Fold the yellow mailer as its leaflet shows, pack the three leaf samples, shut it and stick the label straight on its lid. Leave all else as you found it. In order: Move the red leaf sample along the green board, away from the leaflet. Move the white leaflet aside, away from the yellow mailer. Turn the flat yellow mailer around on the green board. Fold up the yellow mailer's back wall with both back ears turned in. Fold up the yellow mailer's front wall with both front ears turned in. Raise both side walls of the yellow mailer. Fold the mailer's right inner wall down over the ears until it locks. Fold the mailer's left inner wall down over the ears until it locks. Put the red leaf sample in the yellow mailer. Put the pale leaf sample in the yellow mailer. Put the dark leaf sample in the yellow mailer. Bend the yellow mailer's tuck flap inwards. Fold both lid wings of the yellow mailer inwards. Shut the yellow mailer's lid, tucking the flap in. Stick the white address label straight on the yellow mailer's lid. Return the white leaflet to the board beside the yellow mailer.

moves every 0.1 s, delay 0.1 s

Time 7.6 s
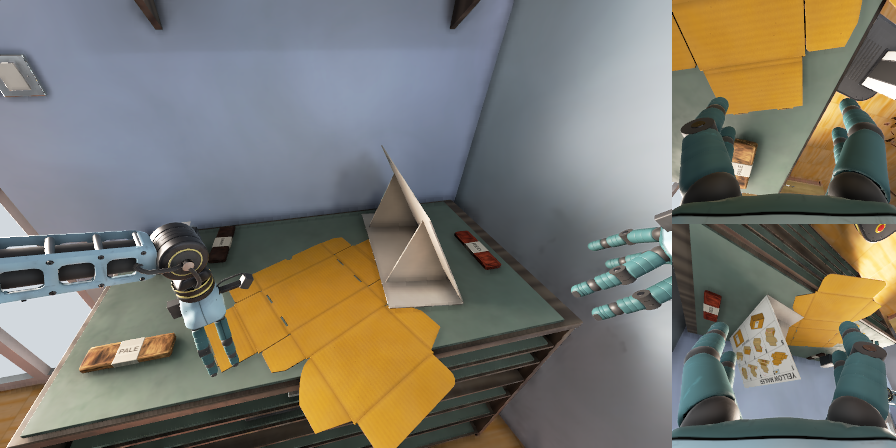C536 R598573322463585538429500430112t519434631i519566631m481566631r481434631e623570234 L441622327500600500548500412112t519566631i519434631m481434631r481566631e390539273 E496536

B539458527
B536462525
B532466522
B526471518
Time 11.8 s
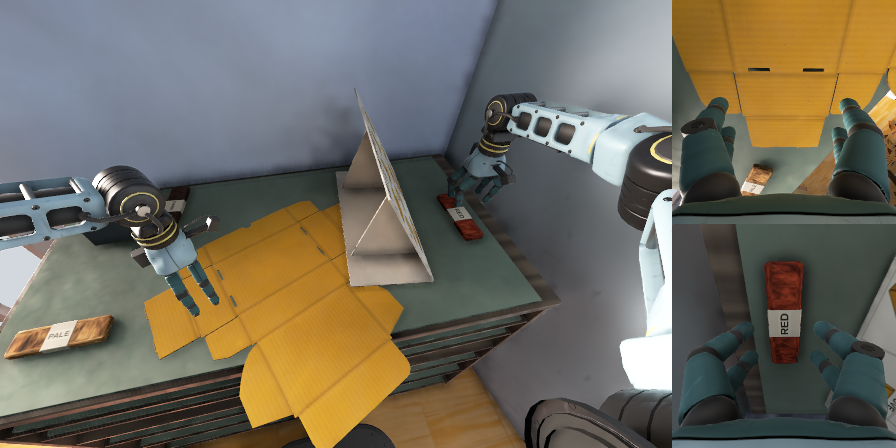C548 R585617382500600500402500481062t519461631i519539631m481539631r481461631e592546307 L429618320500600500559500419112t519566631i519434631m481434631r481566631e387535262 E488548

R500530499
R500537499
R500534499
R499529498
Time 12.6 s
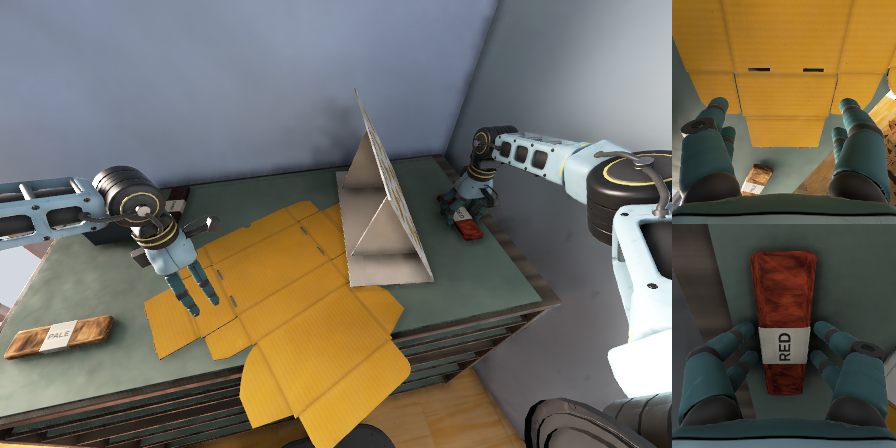C548 R585634382500600500402500481062t519461631i519539631m481539631r481461631e589554309 L429618320500600500559500419112t519566631i519434631m481434631r481566631e387535262 E488548

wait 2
R500501499500500500500t500505500i500495500m500495500r500505500
hold
Rt500505500
Rt500504500i500495500m500495500r500505500
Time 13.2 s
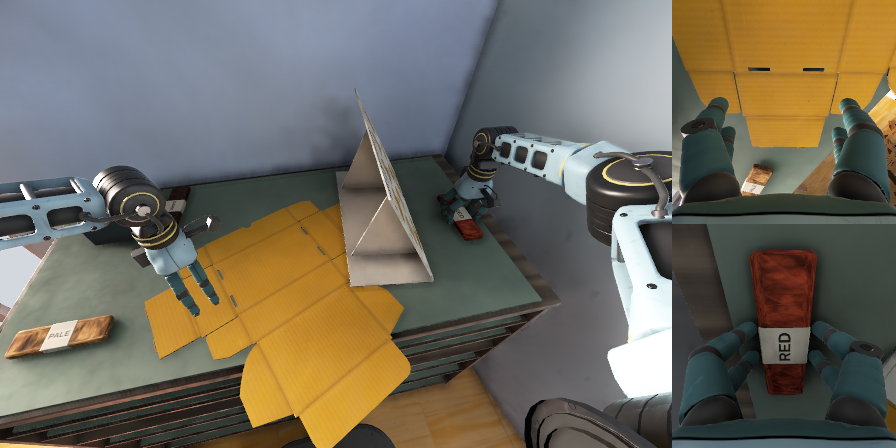C548 R585634382500600500402500481056t519465631i519537631m481537631r481463631e589554309 L429618321500600500559500419112t519566631i519434631m481434631r481566631e387535262 E488548

Rr500505500
Rt500503499i500495499m500495499
Rt500503499r500504499
Ri500496499m500496499r500504499
Rt500503500i500496500r500505500
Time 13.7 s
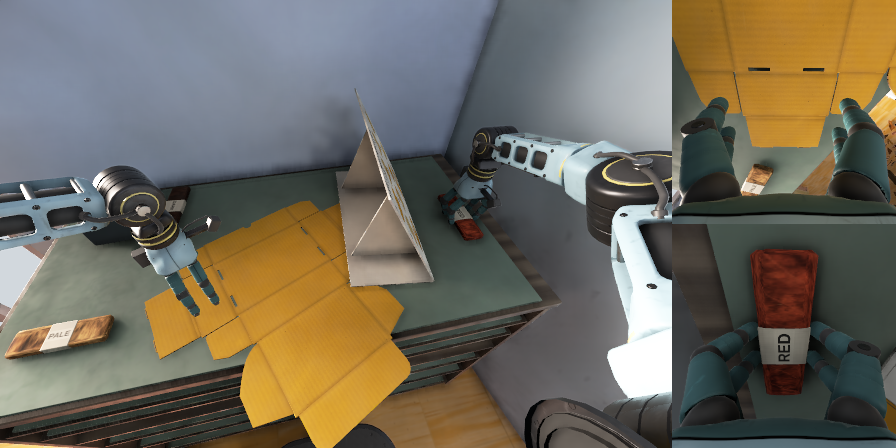C548 R586634382500600500402500481049t519468631i519533631m481533631r481466631e589554309 L429618321500600500559500419112t519566631i519434631m481434631r481566631e387535262 E488548

Rm500497500
Ri500497500m500497500
hold
R499500498t500499500m500499500
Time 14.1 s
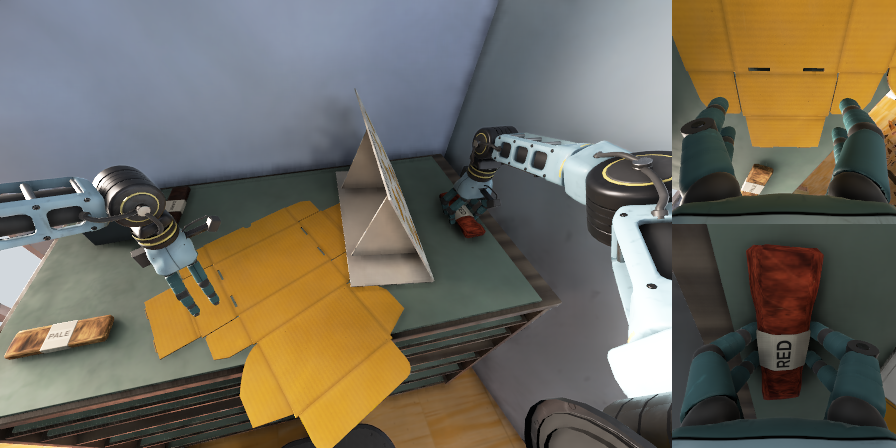C548 R586634382500600500402500481044t519471631i519531631m481530630r481467631e589554309 L429618320500600500559500419112t519566631i519434631m481434631r481566631e387535262 E488548

R499491497i500499500r500503500
R500481495500499500500m500501500
R500476489500492500500
R500477481500485500500i500501501
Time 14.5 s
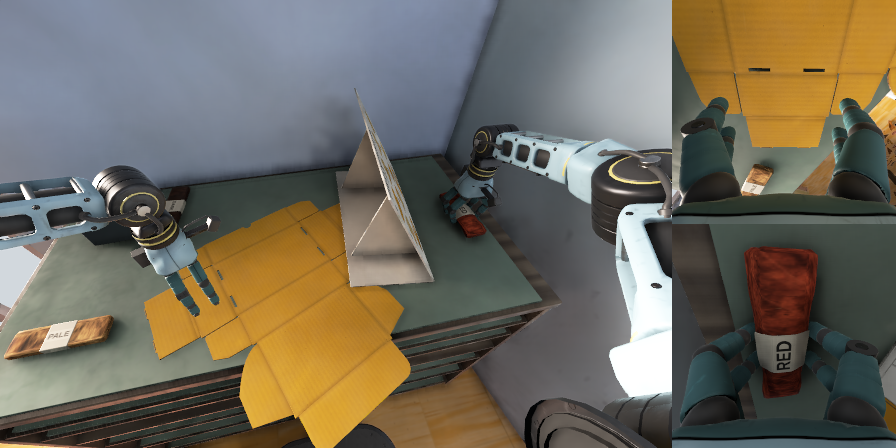C548 R585632381500600500402500480044t519470631i519530631m481529630r481469631e590553308 L429618320500600500559500419112t519566631i519434631m481434631r481566631e387535262 E488548

R500482475500479500500
R500486472500477501500t500499500i500502500m500502500r500499500e528494479
R500491471499476501500m500502501
R500494475499479500500m500501501
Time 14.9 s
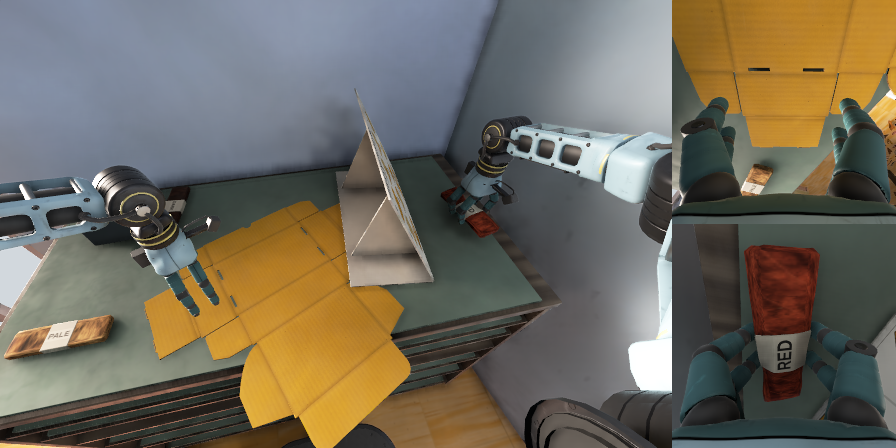C548 R585625375500600501408501461045t519470631i519531631m481530630r481469631e599548302 L429618320500600500559500419112t519566631i519434631m481434631r481566631e387535262 E488548

hold
R500498492500494500500
hold
hold
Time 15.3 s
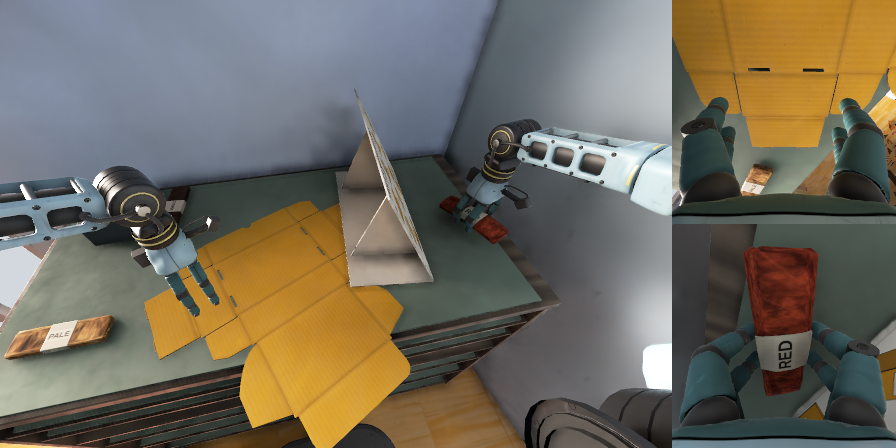C548 R585624369500600500417500445047t519469631i519532631m481532631r481469631e604548297 L429618320500600500559500419112t519566631i519434631m481434631r481566631e387535262 E488548

hold
R500498487500490500500
R500498476500481500500
R501497469500475500500
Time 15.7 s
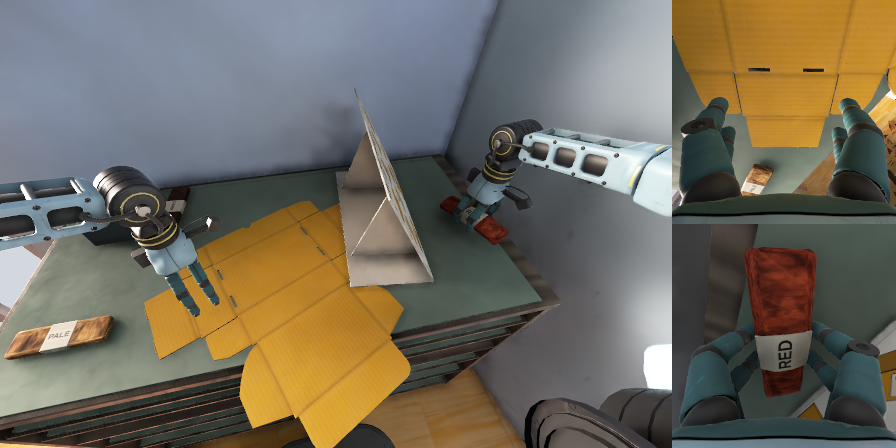C548 R586624368500600500418500442047t519469631i519532631m481532631r481469631e605548296 L429618320500600500559500419112t519566631i519434631m481434631r481566631e387535262 E488548

R500497469500475500500
R500498470500475500500
R500499471499475500500
R500499471499475500500
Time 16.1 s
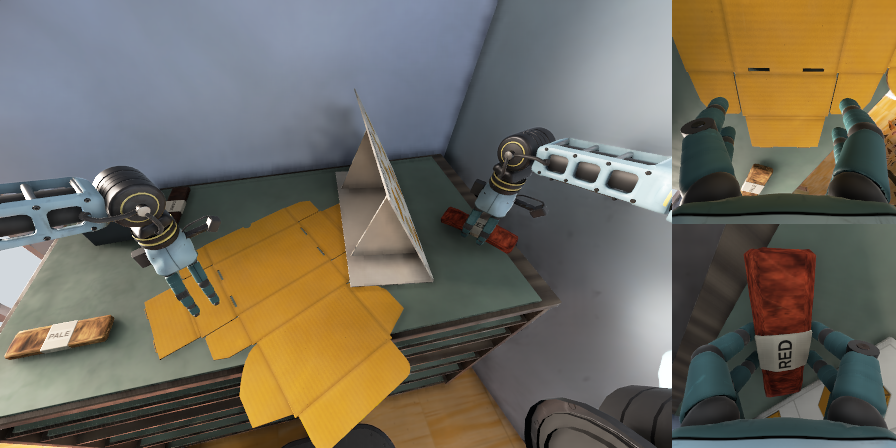C548 R586623358500600501438501421047t519469631i519532631m481532631r481469631e612548288 L429618320500600500559500419112t519566631i519434631m481434631r481566631e387535262 E488548

R500499471499476500500
R500500470500476500500
R500501470500476500500
R500502471500476500500
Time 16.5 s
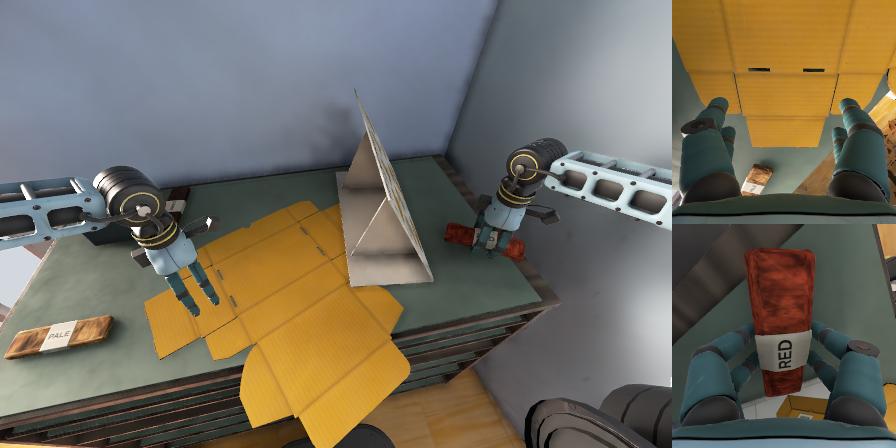C548 R586623349500600500463501407047t519469631i519532631m481532631r481469631e617550280 L429618320500600500559500419112t519566631i519434631m481434631r481566631e387535262 E488548

R500502471499476500500
R500503471499476500500
R500505471499475500500
R500508471499475500500
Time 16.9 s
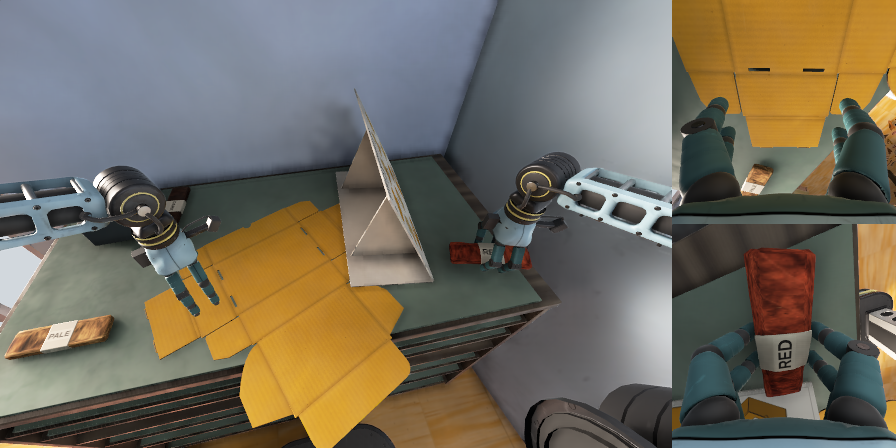C548 R586624339500600501491501400047t519469631i519532631m481532631r481469631e621553272 L429618321500600500559500419112t519566631i519434631m481434631r481566631e387535262 E488548

R500511473500476500500
R500514477500481500500
R500516482500486500500
R500518488500492500500
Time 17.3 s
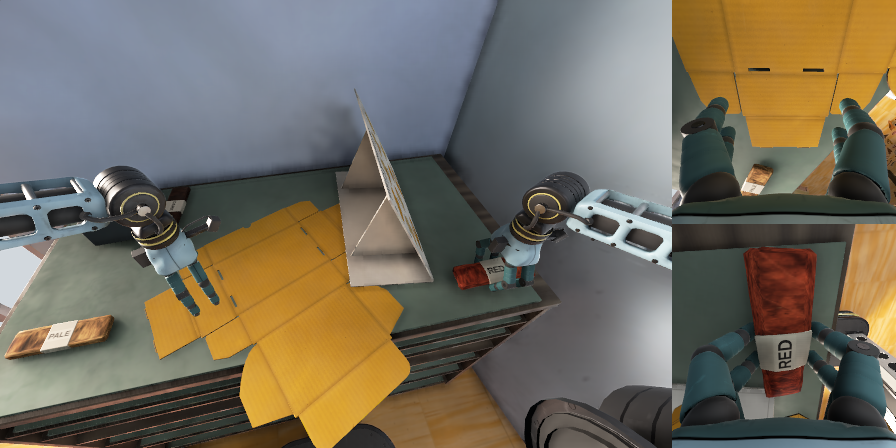C548 R586628330500600501519501402047t519469631i519532631m481532631r481469631e623556265 L429618321500600500559500419112t519566631i519434631m481434631r481566631e387535263 E488548

R500518493
hold
R500506499
R499501499
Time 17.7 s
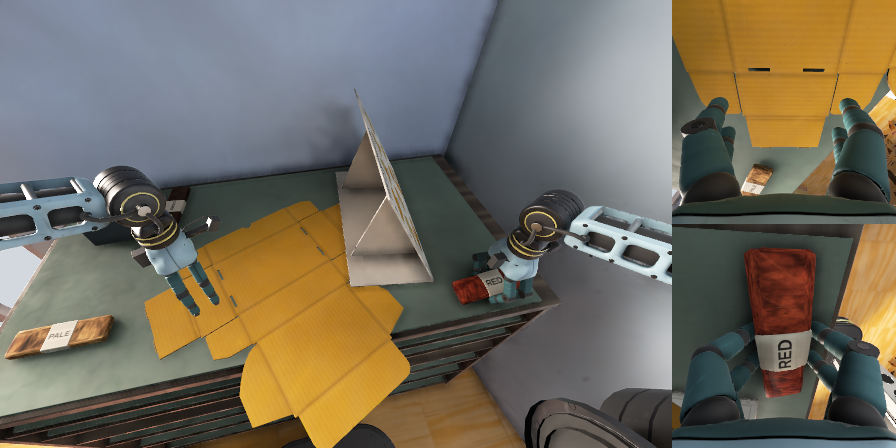C548 R586634328500600500526500403047t519469631i519532631m481532631r481469631e623556264 L429618321500600500559500419112t519566631i519434631m481434631r481566631e387535263 E488548

R499501499500500500500
hold
hold
R500499499
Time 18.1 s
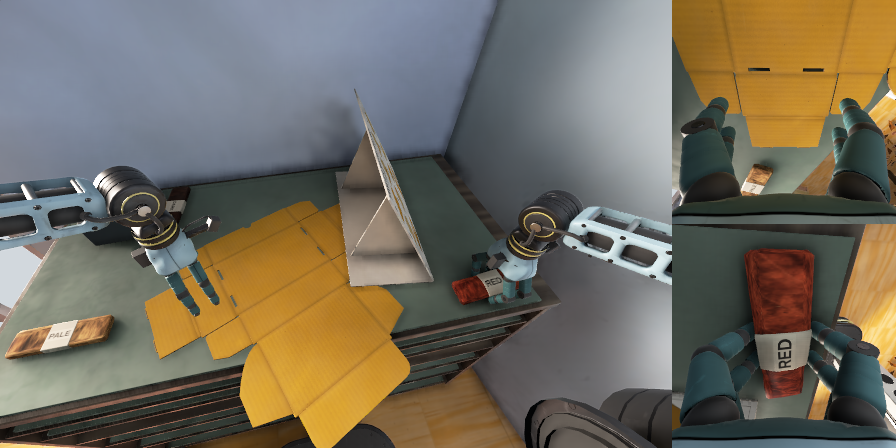C548 R586634328500600500526500403047t519469631i519532631m481532631r481468631e623556264 L429618321500600500559500419112t519566631i519434631m481434631r481566631e387535263 E488548

hold
hold
hold
Rt500492500i500507500m500508499r500492500
Rm500509499
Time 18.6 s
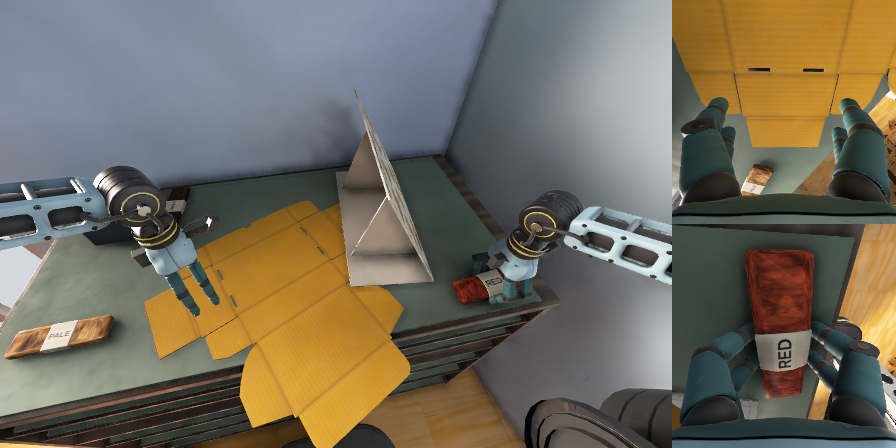C548 R586634328500600500526500403047t519469631i519532631m481532631r481468631e623556264 L429618321500600500559500419112t519566631i519434631m481434631r481566631e387535263 E488548

Rm500508500r500494500
Rm500503500
hold
Rm500499500
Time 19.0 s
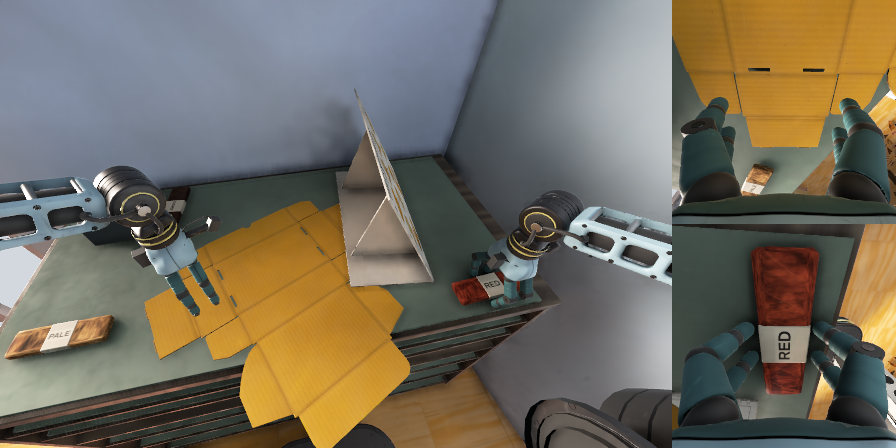C548 R586634328500600500526500403061t519461631i519538631m481540631r481462631e623556264 L429618321500600500559500419112t519566631i519434631m481434631r481566631e387535263 E488548

hold
hold
R498483499t500510500i500490500m500490500r500510500
R495466500500499500500t500513500i500488500m500488500r500512500
R487453503501493498500t500512500i500488500m500488500r500512500
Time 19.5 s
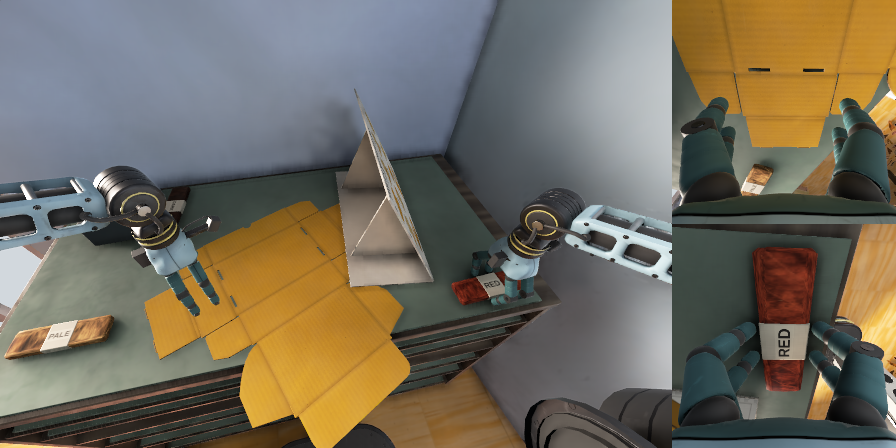C548 R586631327500600500526500403052t519466631i519534631m481535631r481466631e623556264 L429618321500600500559500419112t519566631i519434631m481434631r481566631e387535262 E488548

R479448506502486495500t500502500i500496499m500496499r500504499
R470447511503479492500t500511497i500482495m500481495r500519495
R464446516504475491500t500503500i500496500m500495500r500504500
R461445521503473490500i500497500m500497500r500503500
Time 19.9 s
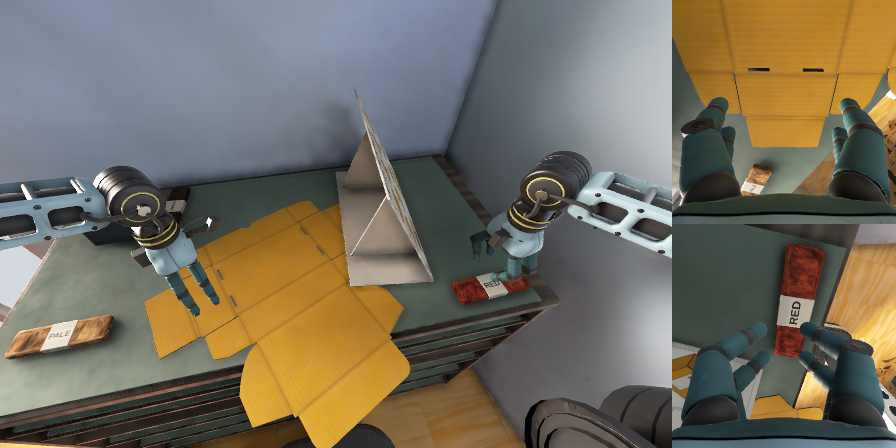C548 R579614330506600504541501409027t519478629i519520629m481521629r481480629e623555266 L429618321500600500559500419112t519566631i519434631m481434631r481566631e387535263 E488548

R461445525503474490500t500510498i500485496m500486496r500515496
R461445528502475490500t500499501i500503501m500503501r500497501e473469549
R461446530502477490500m500505502
R462446531501477490500
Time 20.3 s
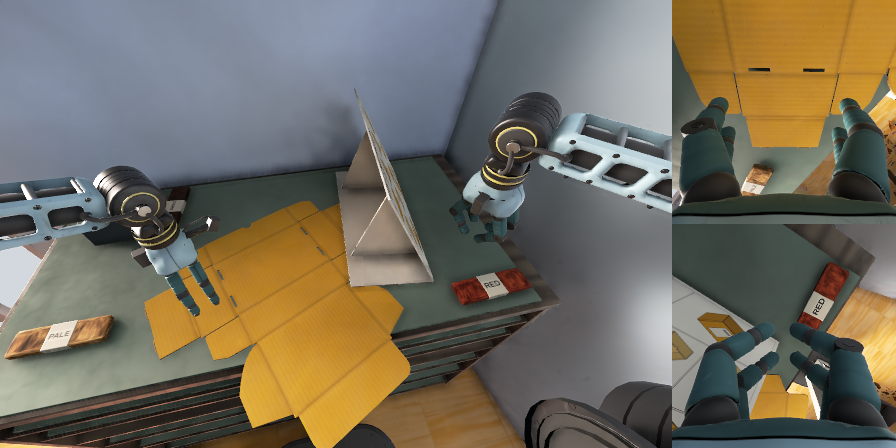C548 R566596339515598510566497425019t519481630i519516629m481516629r481484629e617547281 L429618321500600500559500419112t519566631i519434631m481434631r481566631e387535262 E488548

R462448532501478490500
R461450534500478490500
R459452535500478489500
R457455536500478489500
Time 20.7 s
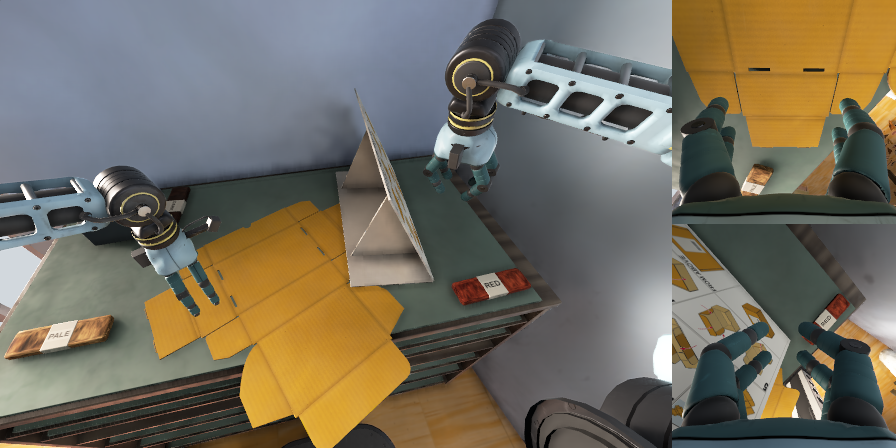C548 R554578351524596515583488445030t519477631i519523631m481523631r481477631e604536295 L429618320500600500559500419112t519566631i519434631m481434631r481566631e387535262 E488548

R455458537499477488500e440472528
R452464537498477487500e433471523
R448470537498476486500e426473518
R444479536498476486500e421483515
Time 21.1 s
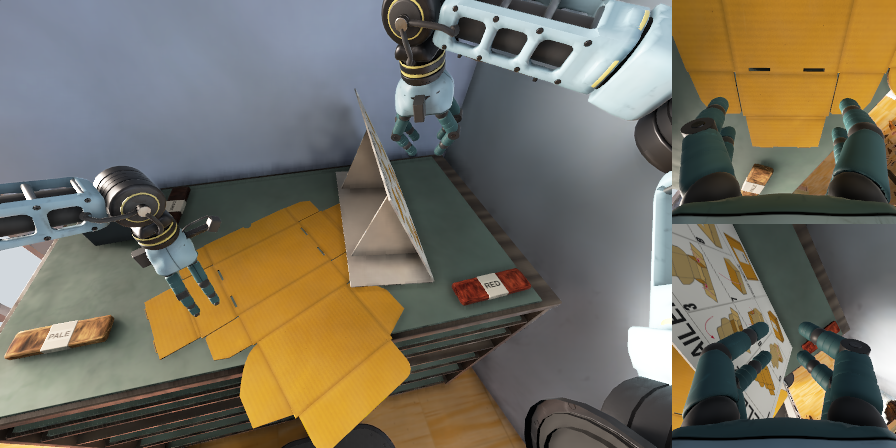C548 R539565364533592520591474469030t519477631i519523631m481523631r481477631e584526306 L429618320500600500559500419112t519566631i519434631m481434631r481566631e387535262 E488548

R441487534498475485500
R439499531497475484500
R441508526496477485500
R458510517498484489500
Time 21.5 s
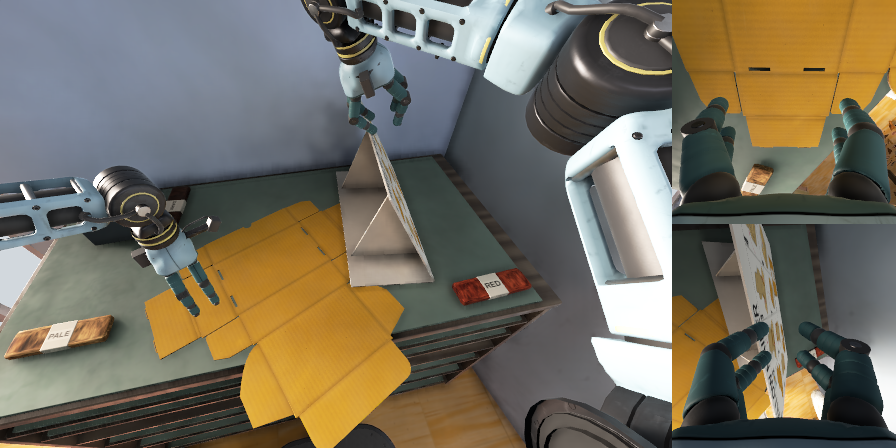C548 R519561376542587526590457497030t519477631i519523631m481523631r481477631e557522310 L429618320500600500559500419112t519566631i519434631m481434631r481566631e387535262 E488548

hold
R494502502
hold
hold
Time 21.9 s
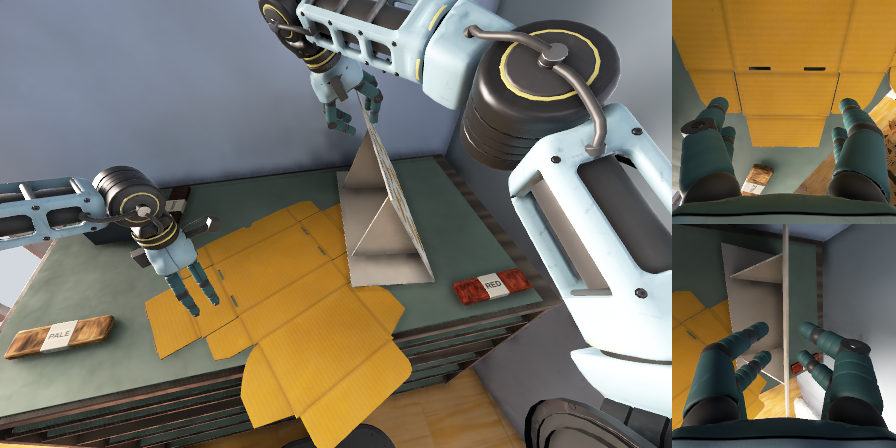C548 R511563379545584529587451506030t519477631i519523631m481523631r481477631e541526310 L429618320500600500559500419112t519566631i519434631m481434631r481566631e388535262 E488548

hold
R508512502t500503499i500497499m500496499r500503499
R515522504500499501500t500508498i500489497m500488497r500512497
R520529505t500503499i500496499m500495499r500504499
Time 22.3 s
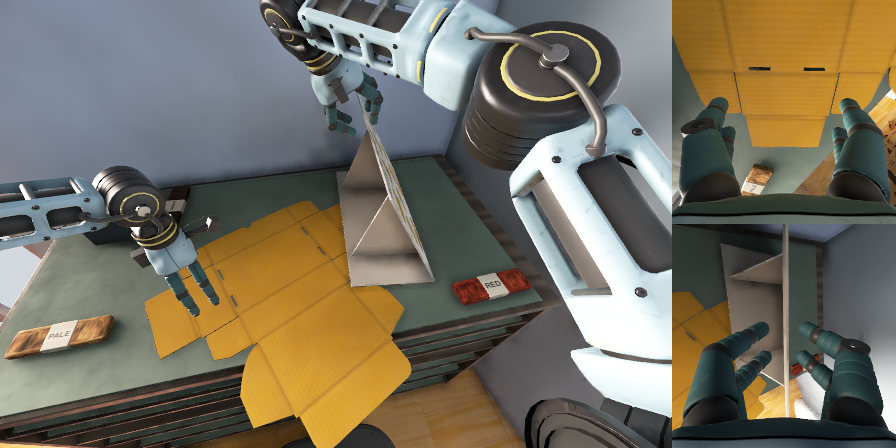C548 R512565379545584530587451506027t519478631i519522630m481521631r481478630e542526310 L429618320500600500559500419112t519566631i519434631m481434631r481566631e388535262 E488548

R520530503t500508498i500488497m500488496r500512496
R518530501t500497501i500504502m500505501r500496502
R516527500m500506502
R511518499
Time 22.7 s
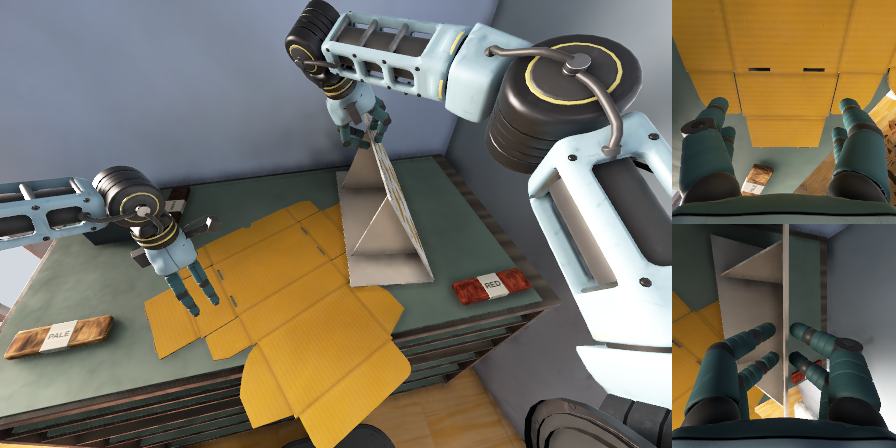C548 R518575381545584530587451507017t519482630i519516629m481515629r481485629e549529312 L429618320500600500559500419112t519566631i519434631m481434631r481566631e387535262 E488548

R507509499r500496501
R503503499
hold
hold
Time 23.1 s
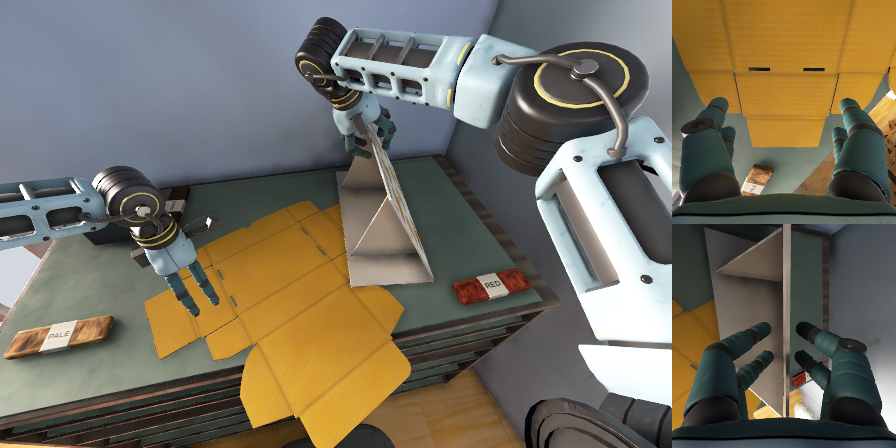C548 R520579381544584530587452507025t519479631i519520631m481520631r481480631e553530313 L429618320500600500559500419112t519566631i519434631m481434631r481566631e387535262 E488548

hold
hold
hold
R502499499
hold
hold
R502500499
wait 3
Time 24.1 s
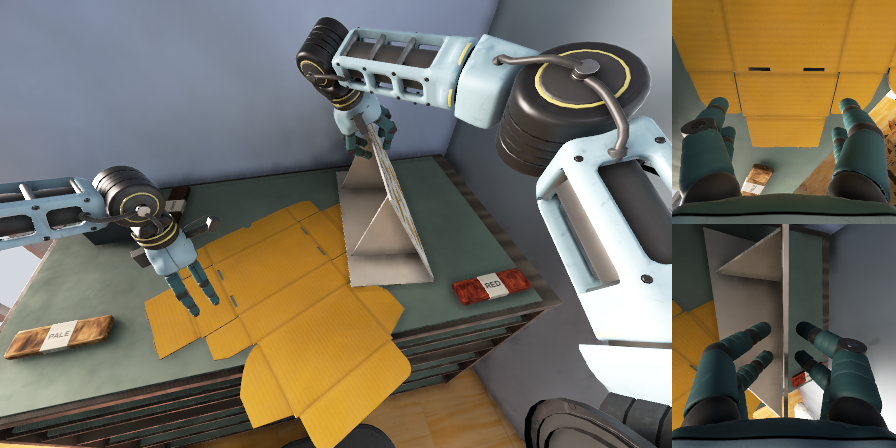C548 R520579381544584530587452507025t519479631i519520631m481520631r481479631e553530313 L429618320500600500559500419112t519566631i519434631m481434631r481566631e387535262 E488548

Rt500504500i500495500m500495500r500505500
hold
Rt500504500i500495500m500495500r500505500
Rt500504500i500495500m500495500r500505500
Rt500504500i500495500m500495500r500505500
